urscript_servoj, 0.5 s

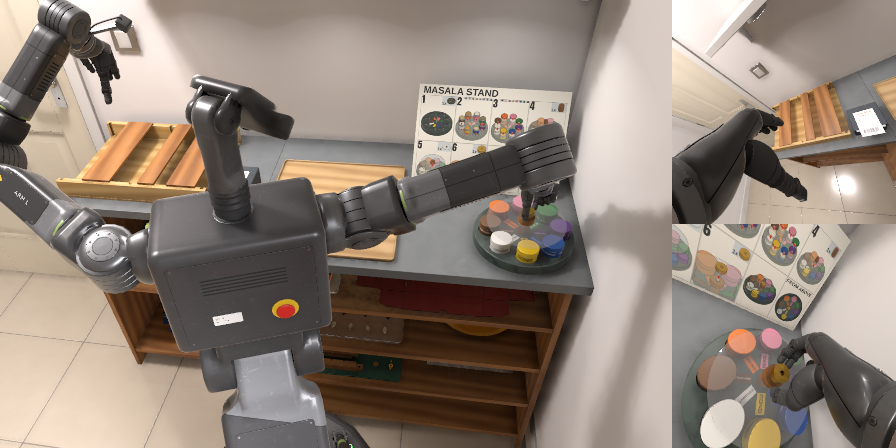R joints 30 119 -75 96 87 -15 40, 231 -710 108, -1 0 -100, 74 -67 -1, 37, tips 15 21 124, 24 73 125, 6 73 125, -10 40 66, -21 39 59. L joints 112 45 -65 90 79 -102 41, 493 242 466, 0 0 -100, -100 2 0, 96, tips 15 12 123, 21 -106 124, 4 -106 125, -13 -107 122, -28 -104 102. Torso joints 341. Base. Camera -759 -55 1053, 74 -12 -66, -20 -98 -5
servoj([0.5273, 2.0690, -1.3159, 1.6730, 1.5209, -0.2640, 0.6953]) # right
rq_move(156) # right
set_thumb([0.015, 0.021, 0.124]) # right
set_index([0.024, 0.073, 0.125]) # right
set_middle([0.006, 0.073, 0.125]) # right
set_ring([-0.010, 0.040, 0.066]) # right
set_little([-0.021, 0.039, 0.059]) # right
servoj([1.9478, 0.7840, -1.1371, 1.5723, 1.3751, -1.7867, 0.7088]) # left
rq_move(0) # left
set_thumb([0.015, 0.012, 0.123]) # left
set_index([0.021, -0.106, 0.124]) # left
set_middle([0.004, -0.106, 0.125]) # left
set_ring([-0.013, -0.107, 0.122]) # left
set_little([-0.028, -0.104, 0.102]) # left
set_torso([0.341])
set_base([0.000, 0.000, 0.0000])

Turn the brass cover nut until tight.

servoj([1.0570, 2.0187, -1.5720, 1.5288, 2.0842, -0.4849, -0.3742]) # right
rq_move(157) # right
set_thumb([0.015, 0.020, 0.124]) # right
set_index([0.024, 0.072, 0.125]) # right
set_middle([0.006, 0.072, 0.125]) # right
set_ring([-0.010, 0.041, 0.066]) # right
servoj([1.9477, 0.7838, -1.1371, 1.5714, 1.3751, -1.7862, 0.7080]) # left
